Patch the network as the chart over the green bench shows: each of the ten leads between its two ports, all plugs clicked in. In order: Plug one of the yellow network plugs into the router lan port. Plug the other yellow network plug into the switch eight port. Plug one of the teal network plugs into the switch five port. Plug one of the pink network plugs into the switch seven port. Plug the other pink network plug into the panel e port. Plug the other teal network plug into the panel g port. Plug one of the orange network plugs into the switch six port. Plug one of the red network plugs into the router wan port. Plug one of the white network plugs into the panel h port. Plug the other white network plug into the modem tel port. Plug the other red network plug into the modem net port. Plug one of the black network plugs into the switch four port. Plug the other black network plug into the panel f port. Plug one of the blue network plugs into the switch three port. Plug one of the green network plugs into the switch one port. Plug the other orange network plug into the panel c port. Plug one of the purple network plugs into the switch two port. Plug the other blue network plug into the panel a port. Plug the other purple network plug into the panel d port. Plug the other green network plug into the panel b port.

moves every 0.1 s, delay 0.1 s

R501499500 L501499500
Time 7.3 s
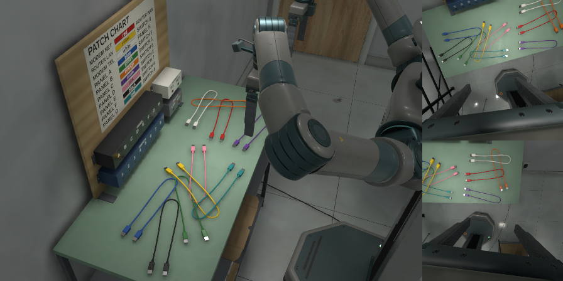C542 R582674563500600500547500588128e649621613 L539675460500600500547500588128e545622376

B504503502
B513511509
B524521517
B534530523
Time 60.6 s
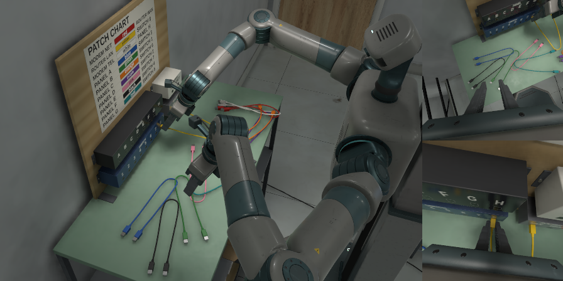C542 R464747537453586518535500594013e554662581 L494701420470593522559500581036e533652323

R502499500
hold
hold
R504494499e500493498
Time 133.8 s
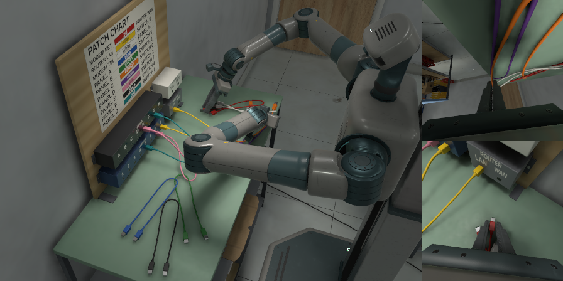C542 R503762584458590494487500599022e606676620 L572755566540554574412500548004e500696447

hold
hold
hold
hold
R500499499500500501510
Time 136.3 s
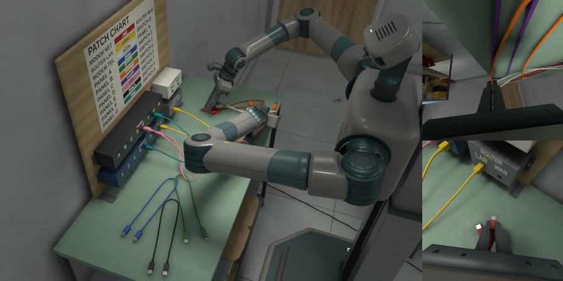C542 R505762584458591494487501599014e608676621 L572755566540554574412500548004e501696447

hold
hold
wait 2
R502497499
R503495499
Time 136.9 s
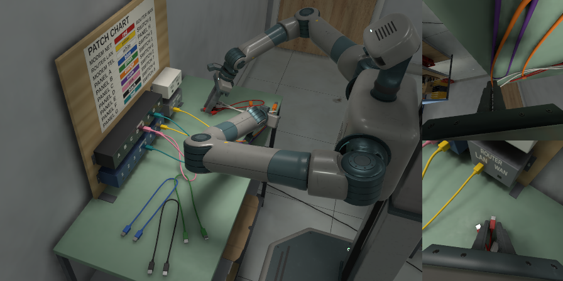C542 R505762584458591495487500599023e608676621 L572755566540554574412500548004e501696447

R505489500
R509482500
R514473501500500500503
R520465501500500499500
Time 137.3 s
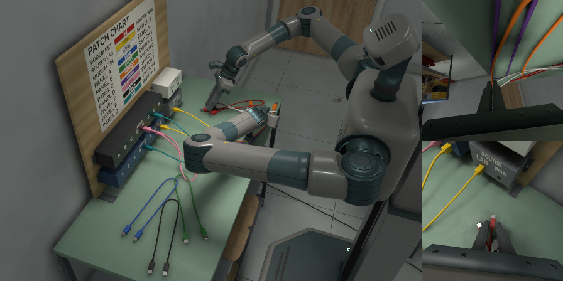C542 R507758585458591495488500599026e611675621 L572755566540554574412500548004e500696447

R530461501500501496500e522481505
R541459503501501493500e525479505
R553464503501502490504e529481505
R563473504501502488500e536485506
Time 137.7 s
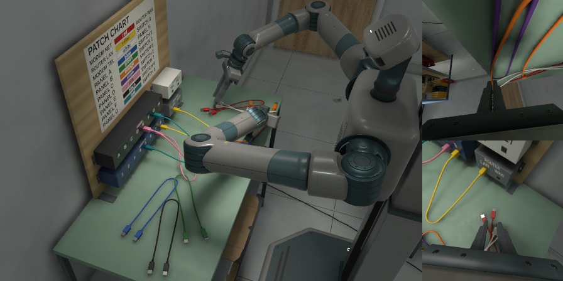C542 R518745586463593496489500599030e620668623 L572755566540554574412500548004e500696447

R571484505501502487500
R575492505502502487500
R576498505502502487504
R573505504501502487500
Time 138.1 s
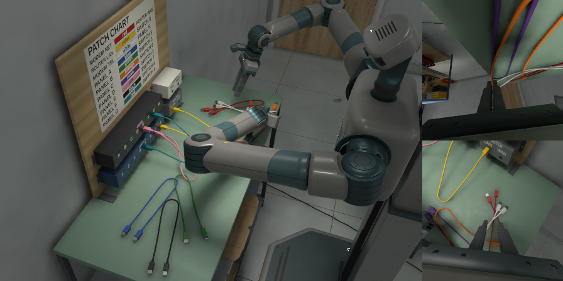C542 R541741587475597498491500600034e634667625 L572755566540554574412500548004e500696447

R562508504501501489500
R546510503
R530509501500500495500
R516506500
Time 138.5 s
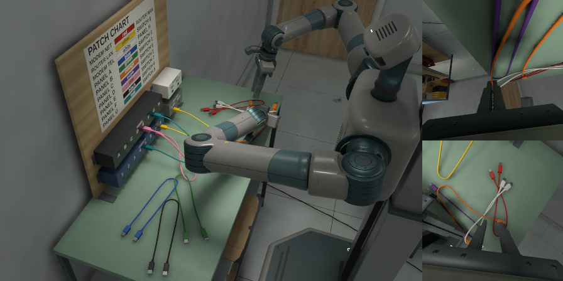C542 R558744588484599498492500600034e645670625 L572755566540554574412500548004e500696447

R508503499
hold
hold
hold
hold
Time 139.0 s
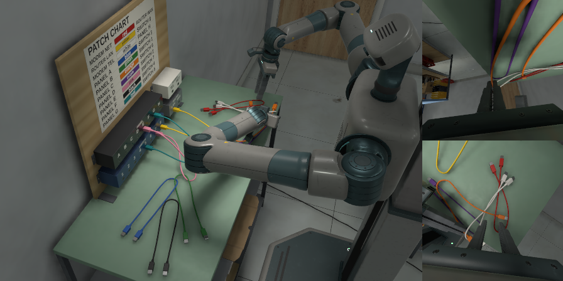C542 R560745588486599498492501600034e646671625 L572755566540554574412500548004e500696447

R502503500501499500497
R503508501501498500500
R506516503501496499491
R508523505501494499488
R508527505501493500500
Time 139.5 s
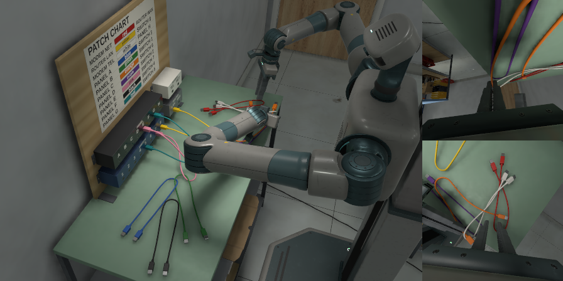C542 R561749589486599499489500599019e647672625 L572755566540554574412500548004e500696447

R506528504500494500500
R504526502500496500500e500504500
R501523500
R499517499
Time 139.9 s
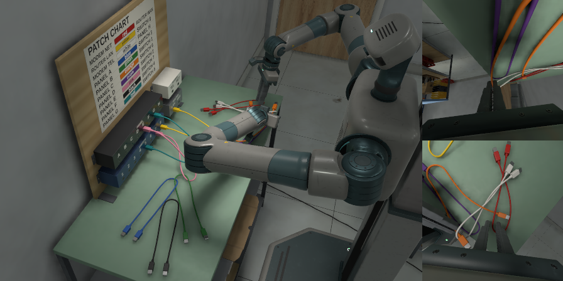C542 R562758591487599498483500599019e647674625 L572755566540554574412500548004e500696447

R499511499
R500505499
hold
hold
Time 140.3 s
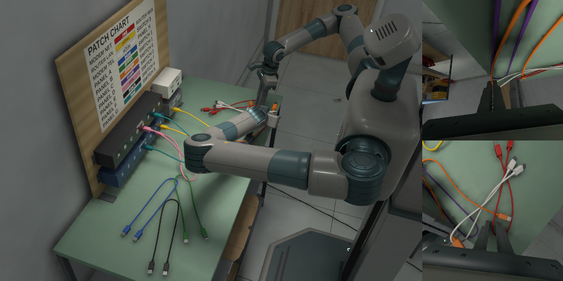C542 R562762591487599498483500599019e646674625 L572755566540554574412500548004e500696447

hold
R500499499501500500481
hold
hold
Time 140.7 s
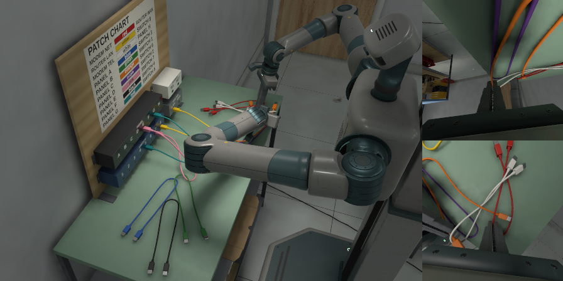C542 R562762591487599498483499599004e646674625 L572755566540554574412500548004e500696447

hold
hold
hold
R501495499
R501492498
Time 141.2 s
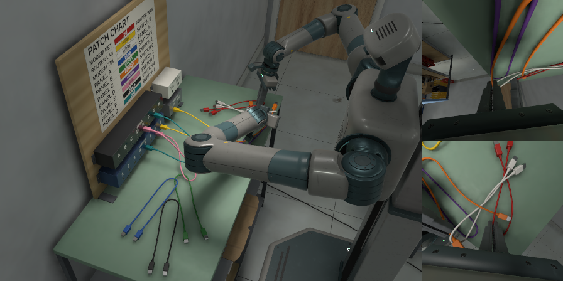C542 R562762591487599498483499599004e646674625 L572755566540554574412500548004e500696447

R500488496500501500500
R498486493500503500500
R495488489500506500500
R492492485500508500500
